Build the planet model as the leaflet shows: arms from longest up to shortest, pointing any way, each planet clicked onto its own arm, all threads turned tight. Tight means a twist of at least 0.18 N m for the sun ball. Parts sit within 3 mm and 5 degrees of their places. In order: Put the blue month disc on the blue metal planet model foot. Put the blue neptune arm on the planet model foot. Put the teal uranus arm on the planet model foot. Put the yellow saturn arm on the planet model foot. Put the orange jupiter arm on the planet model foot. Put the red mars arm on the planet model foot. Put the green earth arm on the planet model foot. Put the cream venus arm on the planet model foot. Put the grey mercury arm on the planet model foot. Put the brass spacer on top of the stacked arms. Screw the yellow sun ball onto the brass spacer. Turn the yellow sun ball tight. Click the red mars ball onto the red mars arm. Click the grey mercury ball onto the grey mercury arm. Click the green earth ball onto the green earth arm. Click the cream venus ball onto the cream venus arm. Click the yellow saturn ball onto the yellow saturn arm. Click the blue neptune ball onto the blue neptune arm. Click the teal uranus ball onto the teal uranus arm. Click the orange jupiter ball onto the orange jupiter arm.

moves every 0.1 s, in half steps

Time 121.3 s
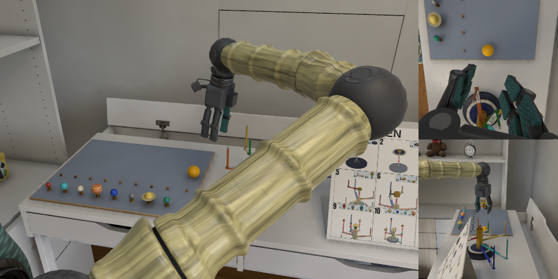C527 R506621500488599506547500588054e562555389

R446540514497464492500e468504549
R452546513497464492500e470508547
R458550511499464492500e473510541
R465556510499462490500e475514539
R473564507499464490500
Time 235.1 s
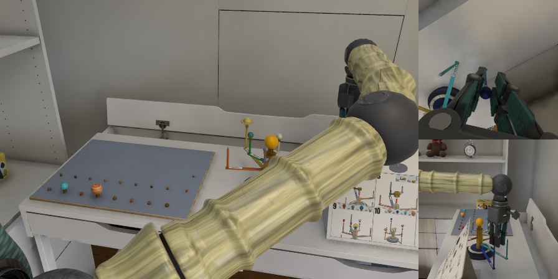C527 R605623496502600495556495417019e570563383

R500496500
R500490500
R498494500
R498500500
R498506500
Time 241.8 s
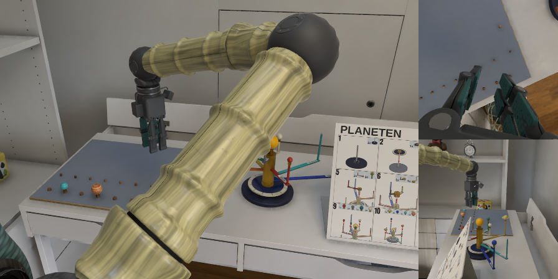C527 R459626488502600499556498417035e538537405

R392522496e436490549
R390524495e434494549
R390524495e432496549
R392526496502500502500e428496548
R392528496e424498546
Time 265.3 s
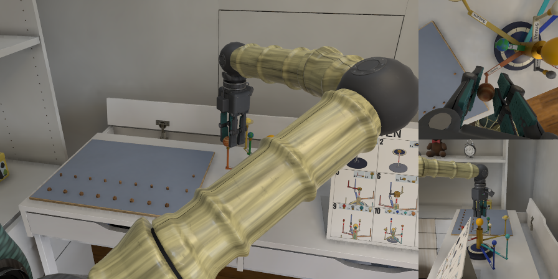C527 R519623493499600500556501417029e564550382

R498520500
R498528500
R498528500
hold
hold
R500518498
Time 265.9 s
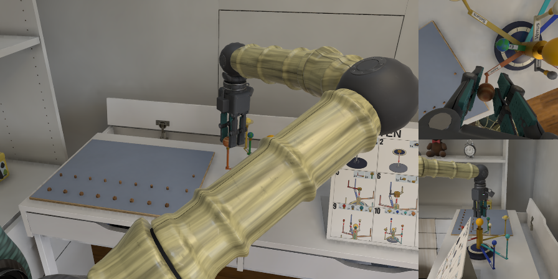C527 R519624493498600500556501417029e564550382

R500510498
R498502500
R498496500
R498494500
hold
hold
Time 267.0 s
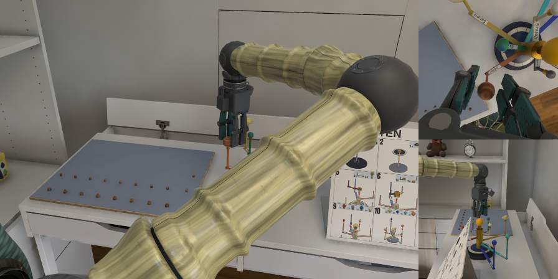C527 R519623493498600500556501417043e564549382

hold
hold
R498480498e500498498
R499456492e501492492
R496428479e503480478
R494408465500500498540e502472466
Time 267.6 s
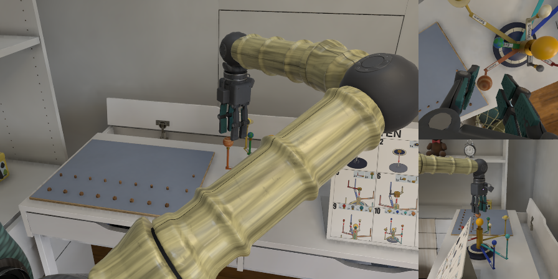C527 R519617491498600500556501417043e564547379

R493398457500500498540e503470460
R493402457498500500540e502472462
R494420463498500500540e501478472
R495446475498500500524
R497472488
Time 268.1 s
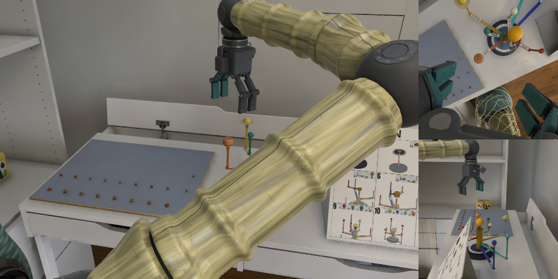C527 R517591481499600500556501417112e565540370

hold
hold
hold
hold
hold
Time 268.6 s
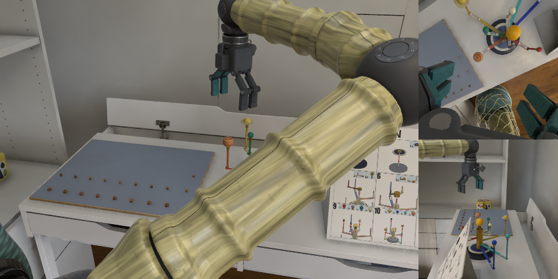C527 R517590480499600499556500417112e565540370

hold
hold
hold
hold
hold
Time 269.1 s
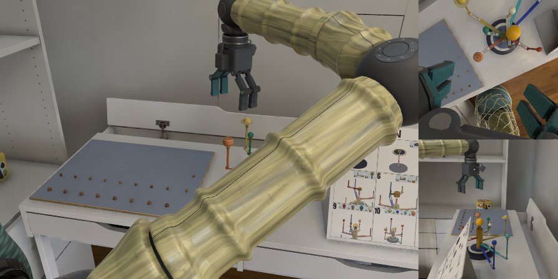C527 R517590480499600499556500417112e565540370

done
